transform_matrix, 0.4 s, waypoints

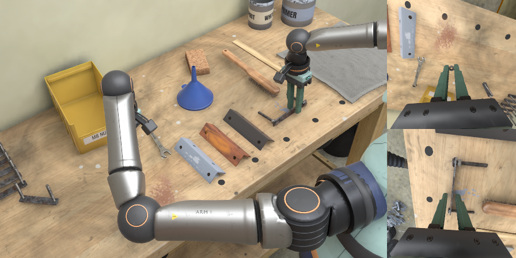R 510 -69 24, -9 -2 -100, 96 28 -9, 20. L 434 454 129, 1 0 -100, -58 82 -1, 12. Camera -306 560 959, 66 -24 -71, -38 -92 -4
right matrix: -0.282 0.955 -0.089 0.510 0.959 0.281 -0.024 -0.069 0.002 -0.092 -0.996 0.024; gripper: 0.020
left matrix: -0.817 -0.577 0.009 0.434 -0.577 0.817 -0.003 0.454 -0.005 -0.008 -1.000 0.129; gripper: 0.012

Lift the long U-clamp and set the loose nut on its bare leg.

right matrix: -0.283 0.955 -0.088 0.509 0.959 0.282 -0.023 -0.069 0.003 -0.091 -0.996 0.017
left matrix: -0.817 -0.577 0.009 0.434 -0.577 0.817 -0.003 0.455 -0.005 -0.008 -1.000 0.129; gripper: 0.000
